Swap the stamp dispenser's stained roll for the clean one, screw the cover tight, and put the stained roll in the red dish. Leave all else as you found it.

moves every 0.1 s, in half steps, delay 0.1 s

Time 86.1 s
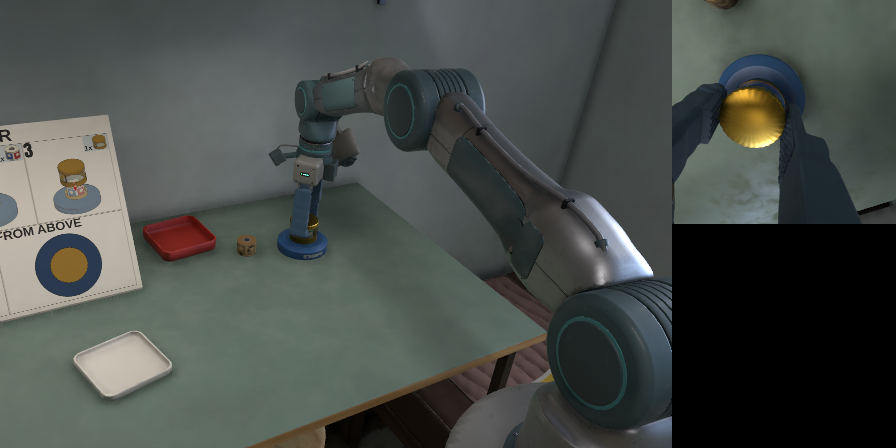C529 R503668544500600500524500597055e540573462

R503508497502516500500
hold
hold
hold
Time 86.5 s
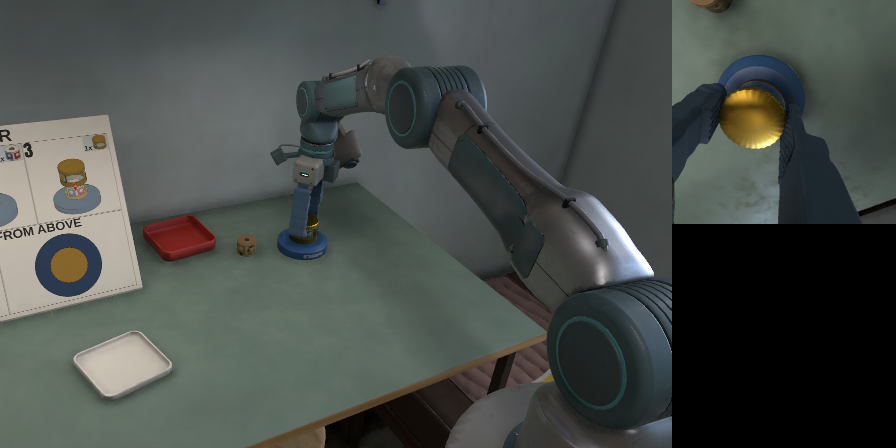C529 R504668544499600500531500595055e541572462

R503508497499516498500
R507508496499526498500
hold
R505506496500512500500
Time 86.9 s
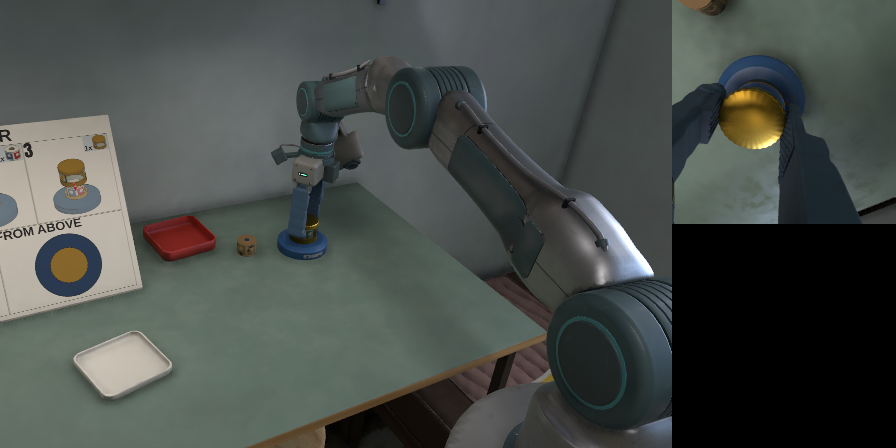C529 R504668544499600500539501592056e541572462

hold
hold
R501498497500500500500
hold
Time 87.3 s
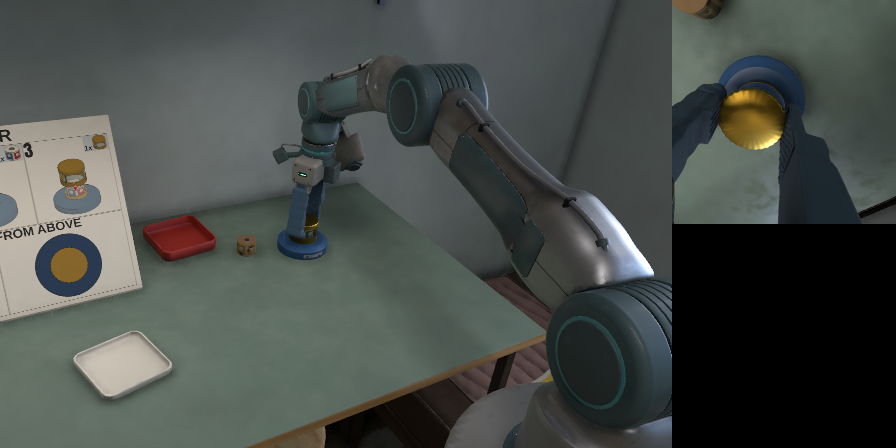C529 R504668544499600500540501592055e541571462

hold
hold
R501496497
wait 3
R501496497500500500519
hold
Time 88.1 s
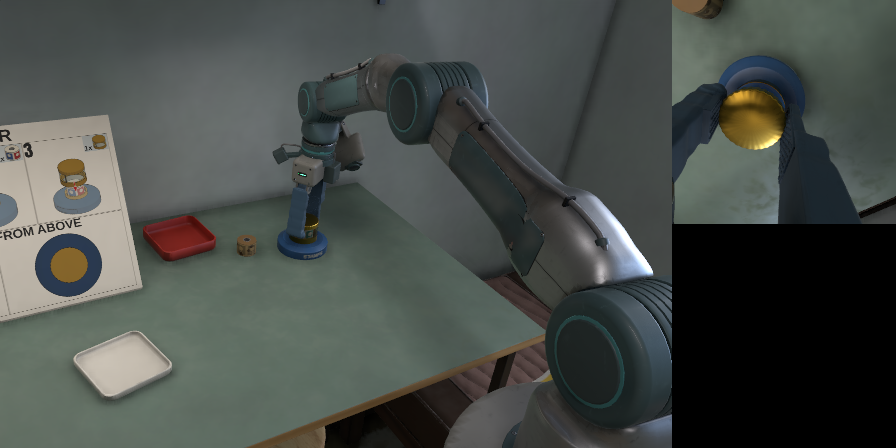C529 R504668544499600500540501592055e541571461

hold
hold
hold
R500498496500502500500
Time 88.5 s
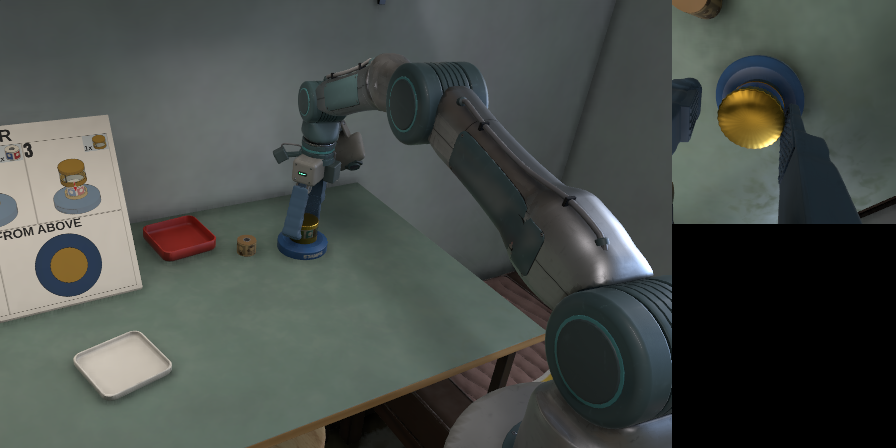C529 R504668544499600500540501592074e541571461

R503496497501504497500
R504482498
R503462501500502500478
R497448499503492501500
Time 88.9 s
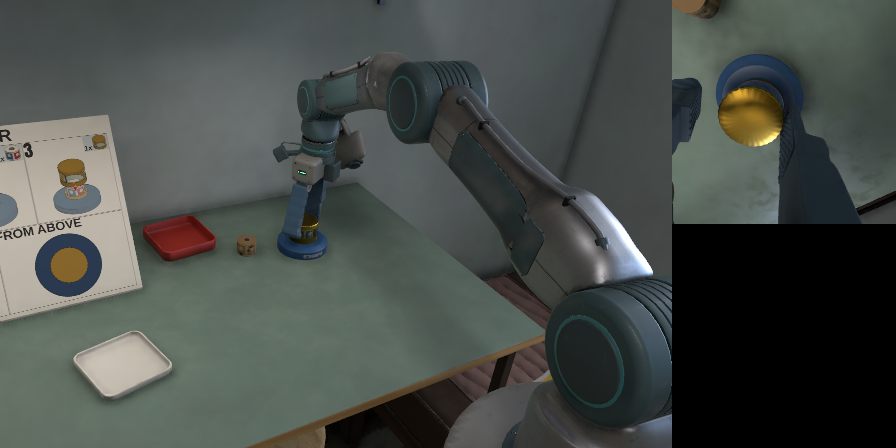C529 R505665544500600500542500591071e541570461

R490450493507476501500
R473462483512452503500
R460480475519428505500
R449492469526410505500
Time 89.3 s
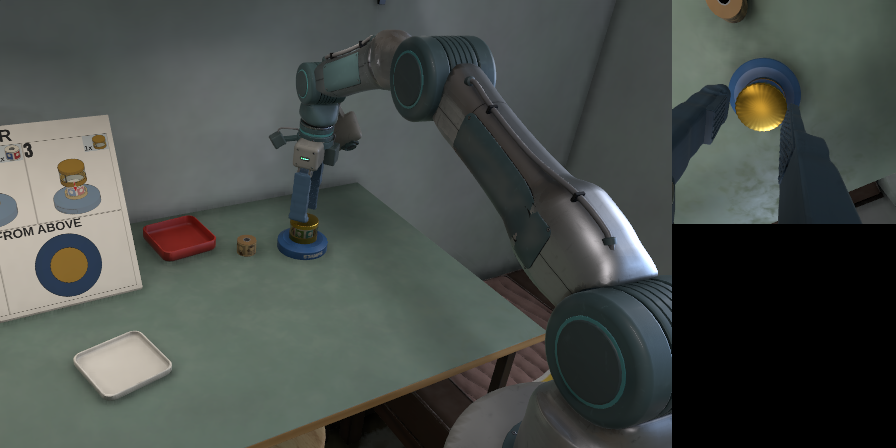C529 R500658542496600508512493599052e540558457

R443498468531402501500
R442498467534400496500
R441500465535400495500
R444500466537400491500
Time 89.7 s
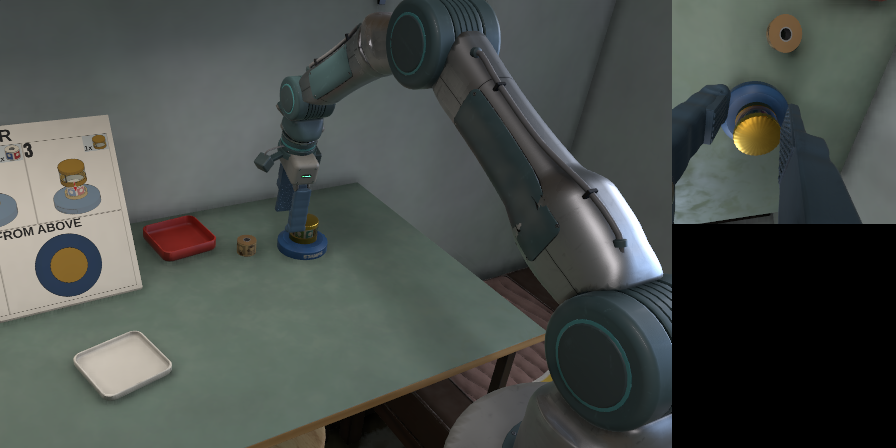C529 R488658536487596525446472580052e537546449

R445502468538402488500
R449504473541404485500
R452508478544408481500
R457512482546410479500
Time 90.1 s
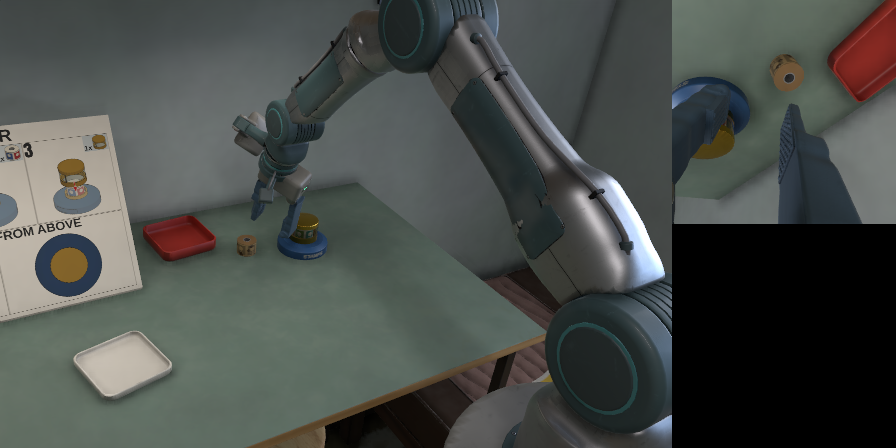C529 R477660531476589539408467518052e533542444

R461516485549412476500
R472514489542430479500
R482508492526456486500
R490502497516476492500
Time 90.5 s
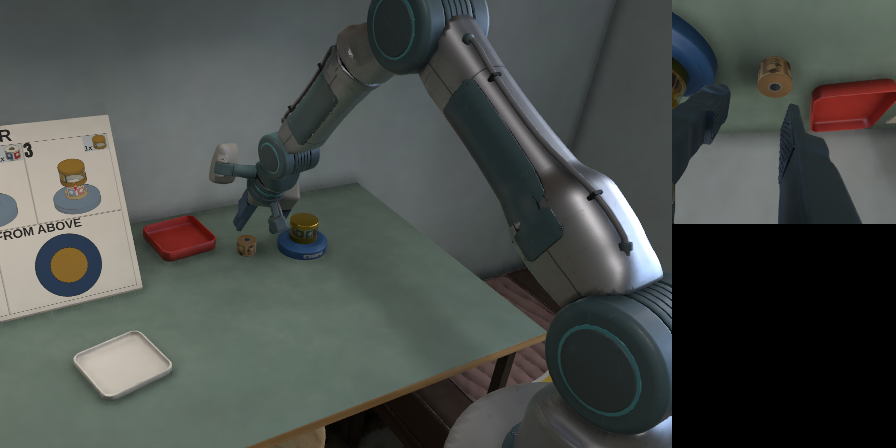C529 R471663529466580549408483464052e531542443

R494500495509486495500
hold
R499496496502498500500
hold
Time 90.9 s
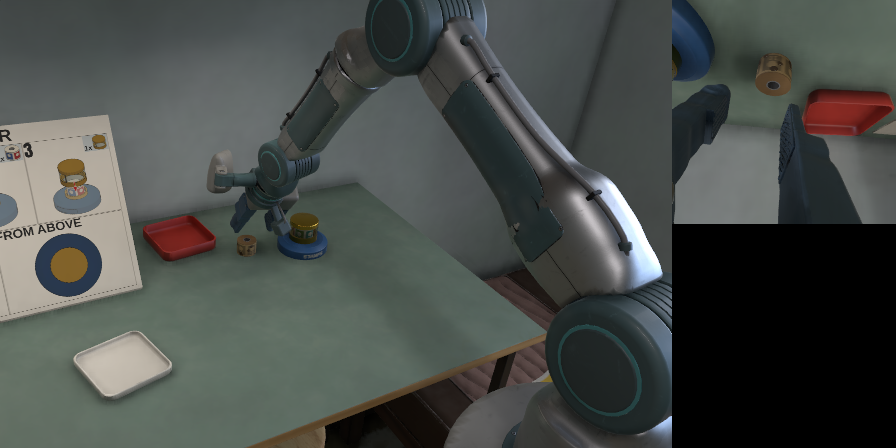C529 R470663529465579550411487457052e531543442

R500498498
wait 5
R501498496
hold
hold
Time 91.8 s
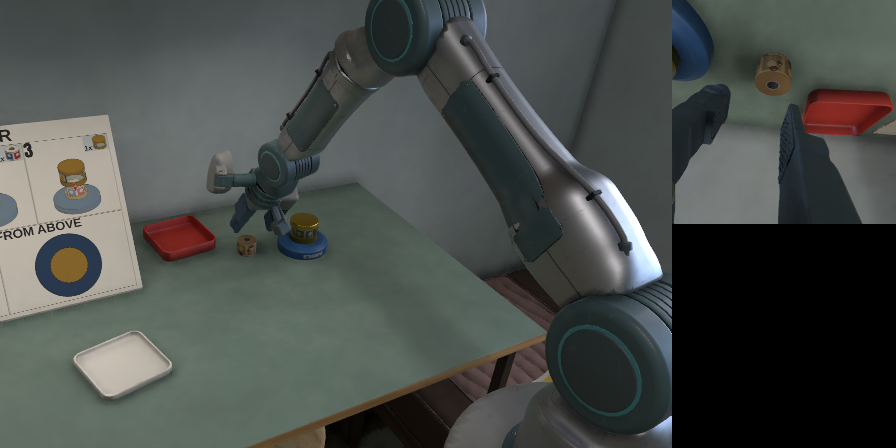C529 R470663528465579550411487457052e531543443

hold
R501498496500498498500
R499500496501494494500
R497504494500488488500
R493510492501480484500
R493516491499478484500
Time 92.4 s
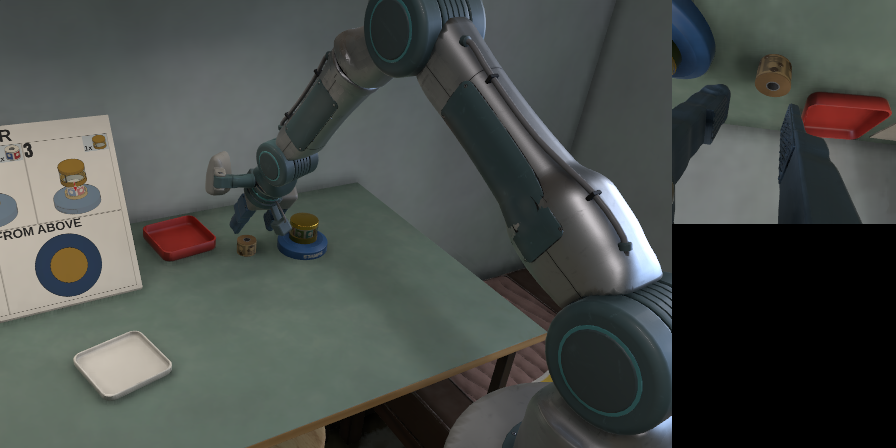C529 R469664528467582548413494450052e530544443

R494522492500480485500
R500530496500488491500
R503530499500494496479
R504522501
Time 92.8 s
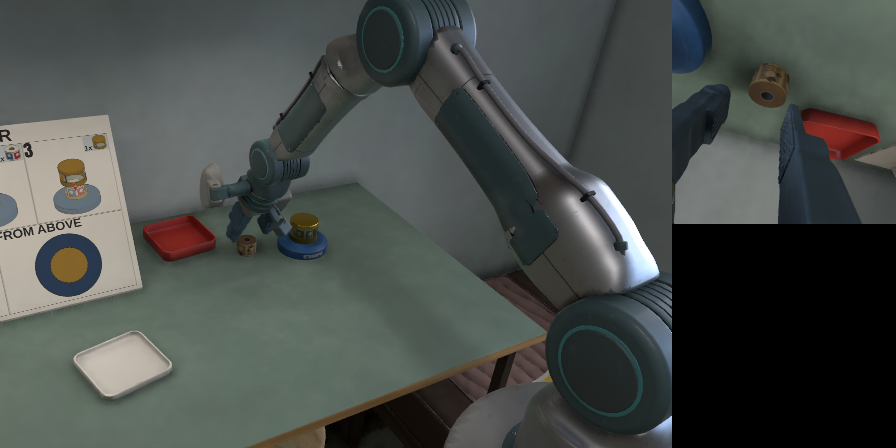C529 R469671527469584544419500442050e528548444

R504506501
R506498499
hold
hold
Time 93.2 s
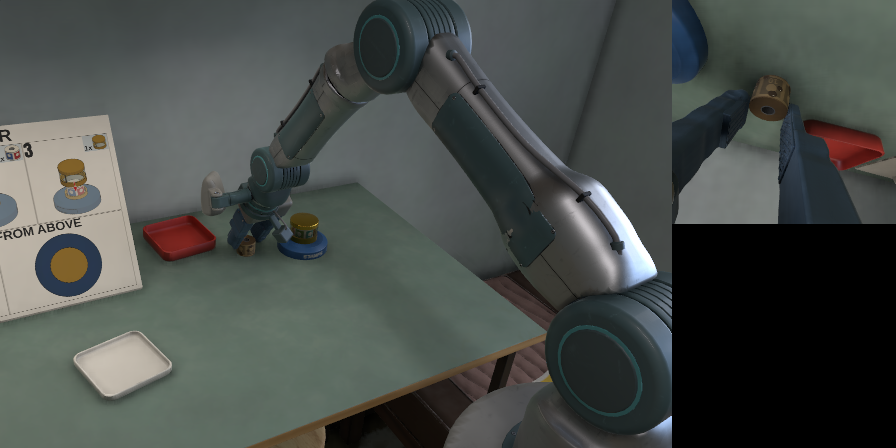C529 R469672528468584544419500442034e528549445

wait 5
R502498501
hold
hold
hold
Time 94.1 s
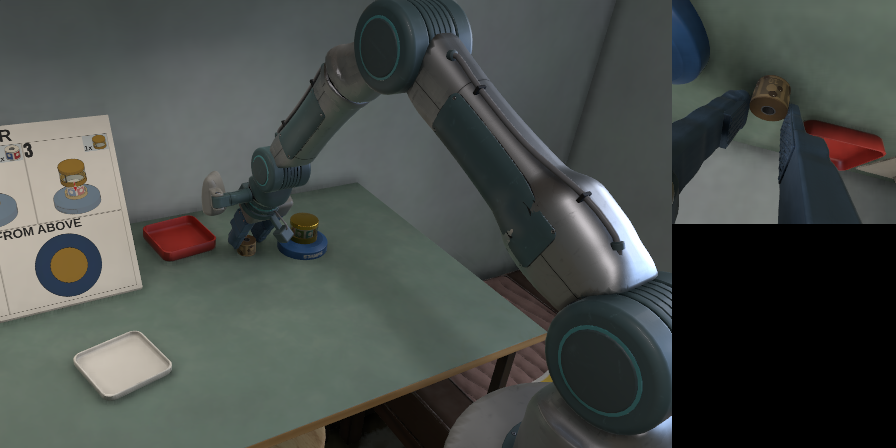C529 R469672528468584544419500442034e528549445

R501494498
R501488498
R491474499
R478464499500498500500
R452462498500494500500
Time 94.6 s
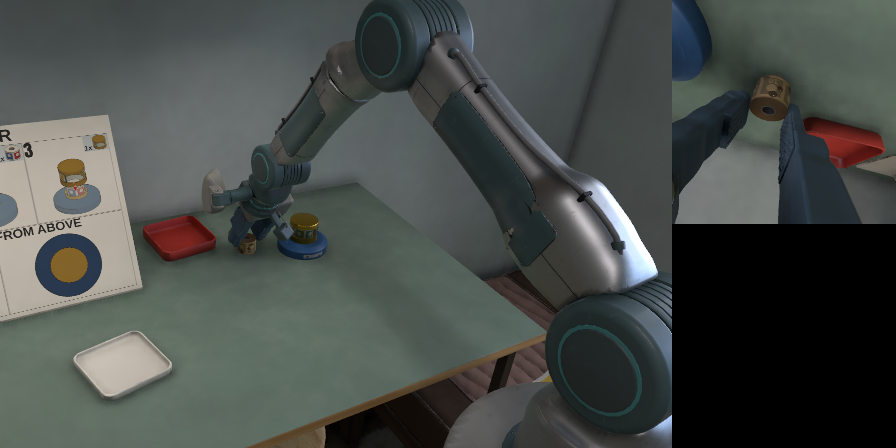C529 R468669528468584544419500442034e528547444

R428468497500492500500
R408478497500490500500
R398484498502488501500
R394490497502488501500
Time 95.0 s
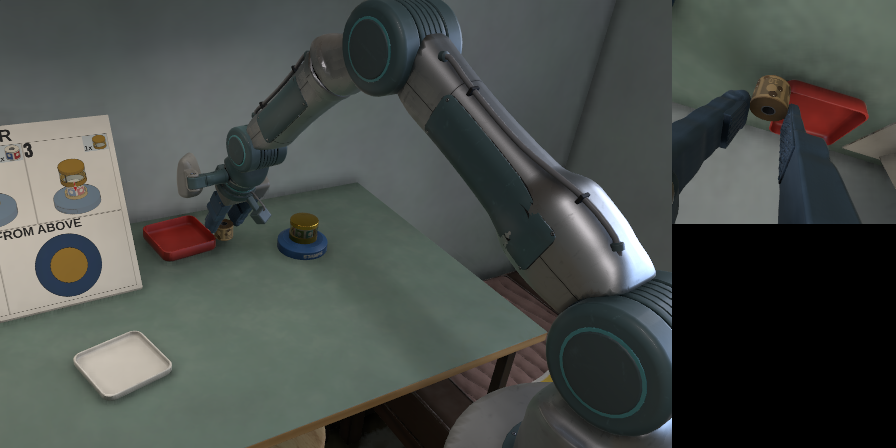C529 R450663528466584541423500436034e522552442

R400492497502488501500
R436494497
hold
R501494499
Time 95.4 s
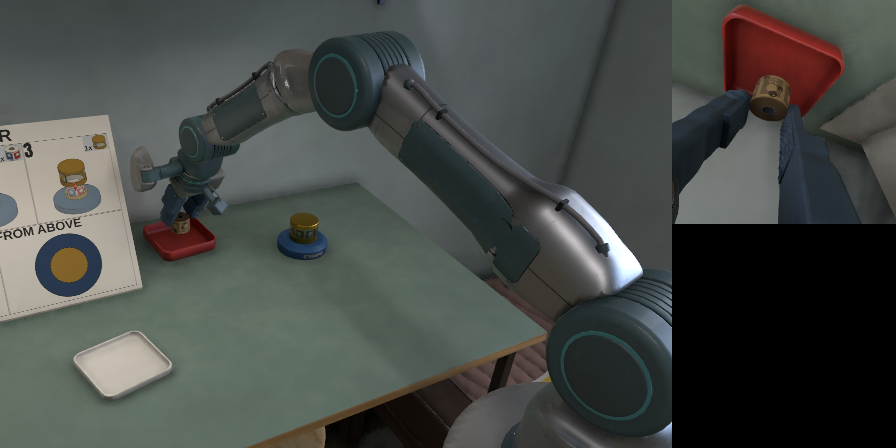C529 R436663528464584540426501432034e516560441

hold
hold
hold
R503500500
R504506498
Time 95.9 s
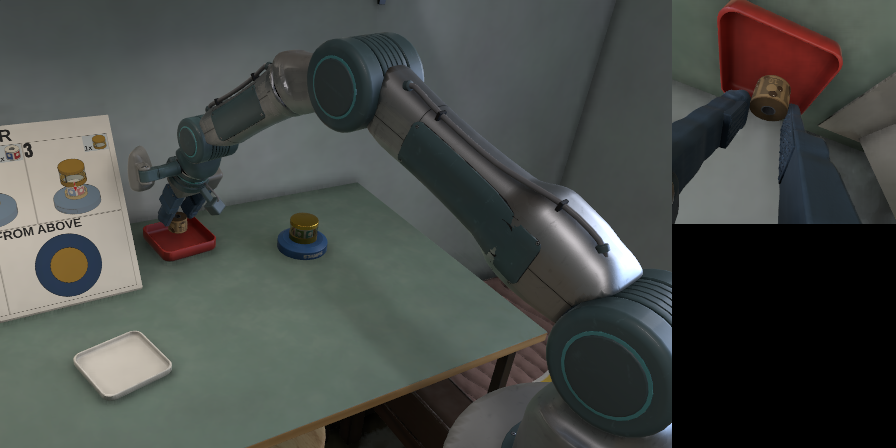C529 R436663528463584540426500432034e516560441

R506518497
R506528497
R506534497
R506530497
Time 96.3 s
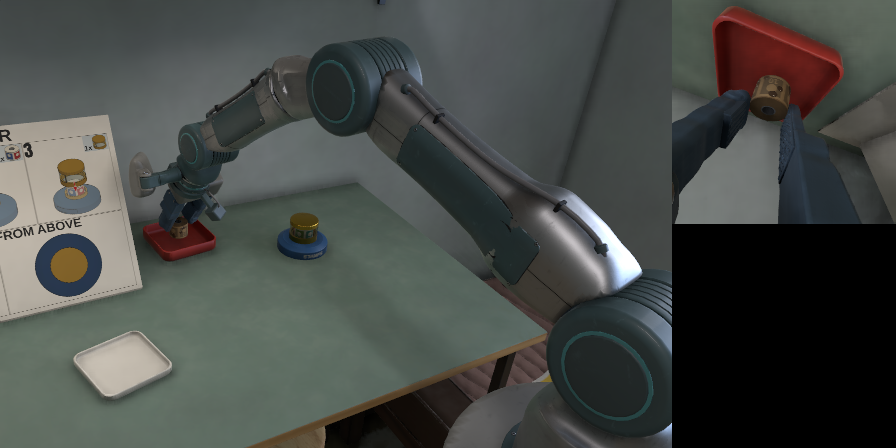C529 R437668527463584540426500432034e515563442

R506516497
R504504498
hold
hold
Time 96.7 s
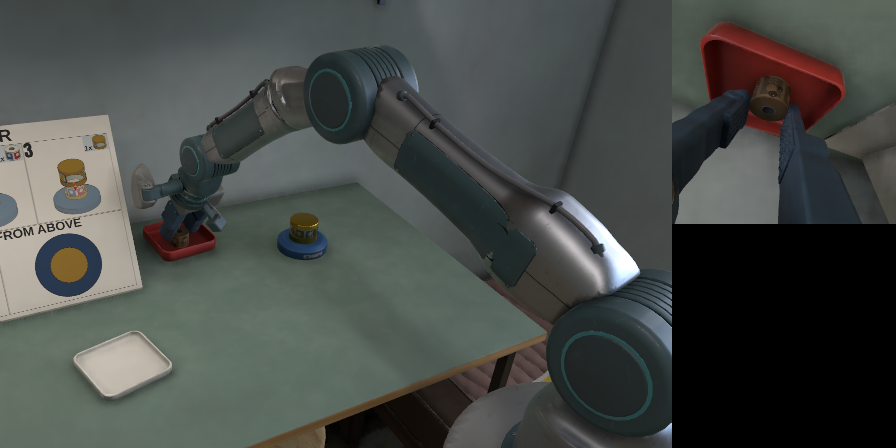C529 R437671527463584540426500432034e515564442

R501498499500500500512
hold
hold
hold
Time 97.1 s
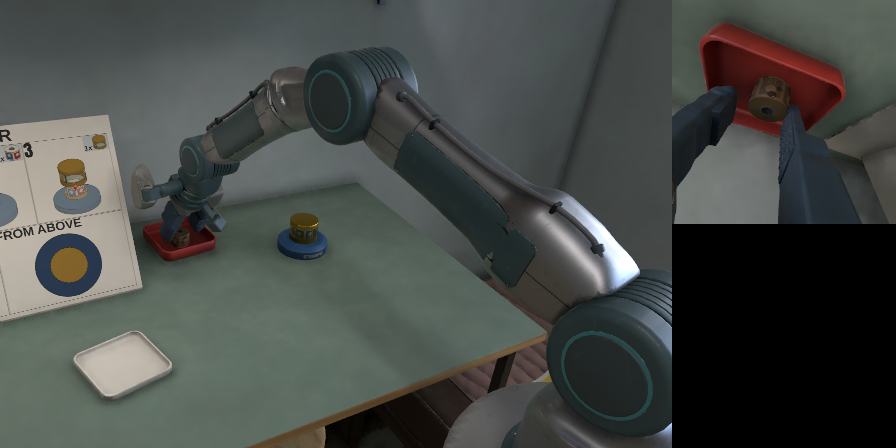C529 R437671527463584540426500432046e515564442

R503494497
R503488497
R504474496
R507454490
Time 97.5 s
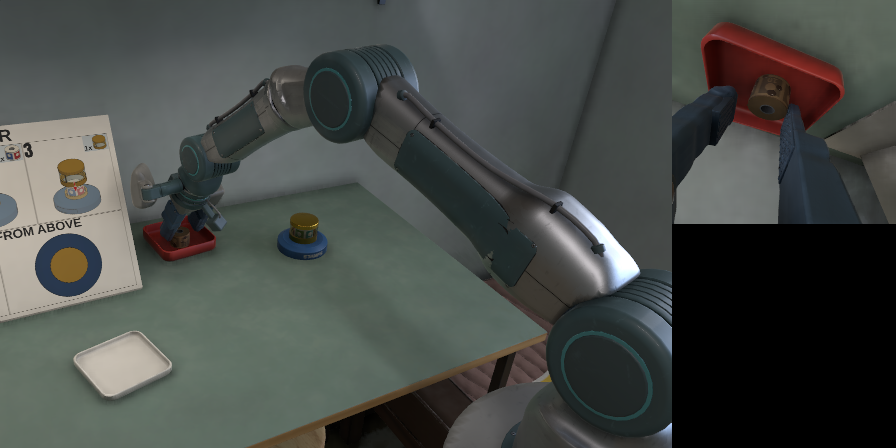C529 R437669527463584540426500432046e515563442

R519432480500500500540
R539418465500500500540
R557408452500502500540
R572404442500502500540
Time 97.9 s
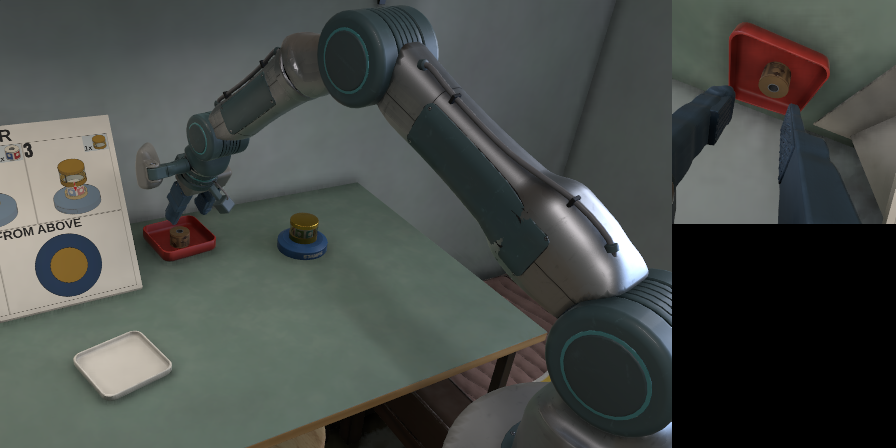C529 R444654521463584541426500433067e521545436

R562424452499502499523
R536460474
hold
hold
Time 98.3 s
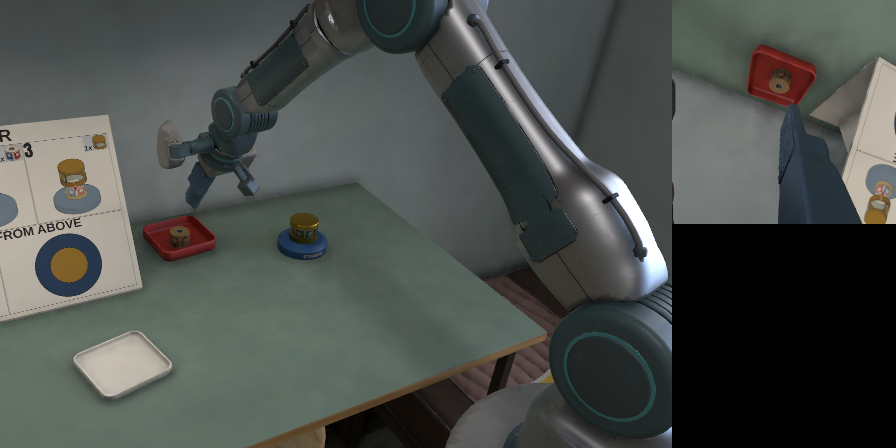C529 R452645514464584541426500433090e526533431

hold
hold
hold
hold
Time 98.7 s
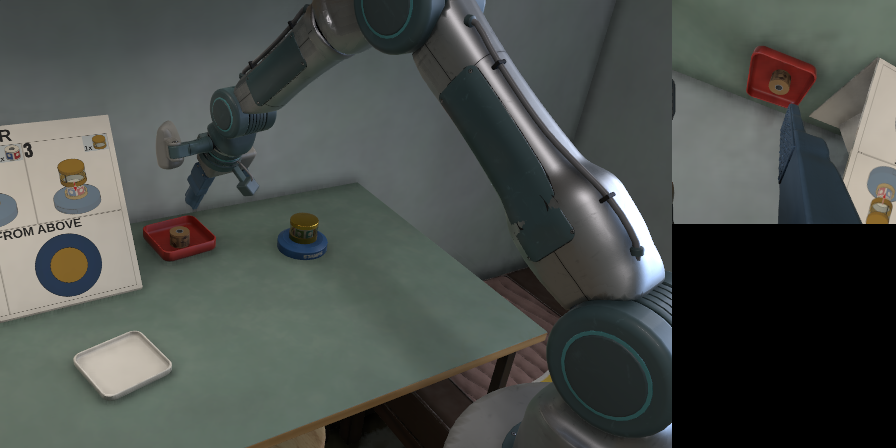C529 R452645514464584541426500433090e526533431

hold
hold
hold
hold
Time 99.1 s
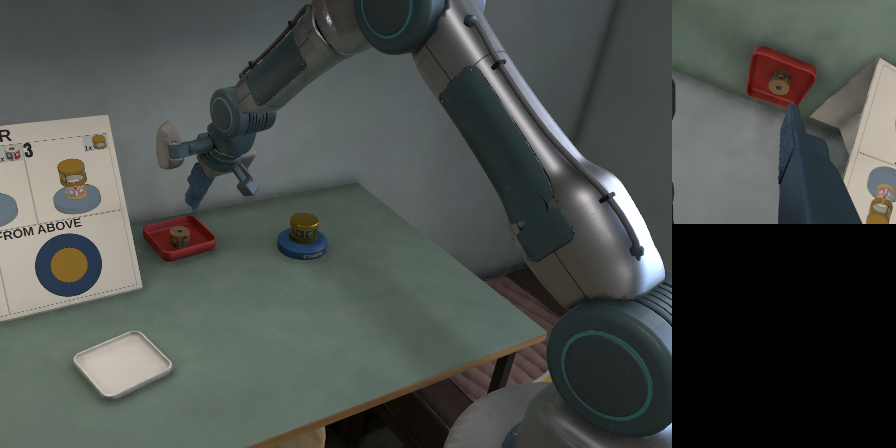C529 R452645514464584540426500433090e526533431

hold
hold
hold
hold
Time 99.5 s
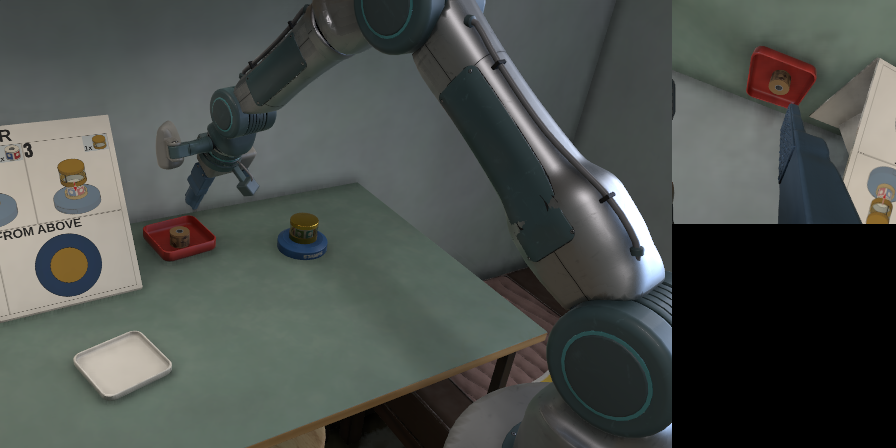C529 R452645514464584540426500433090e526533431

done
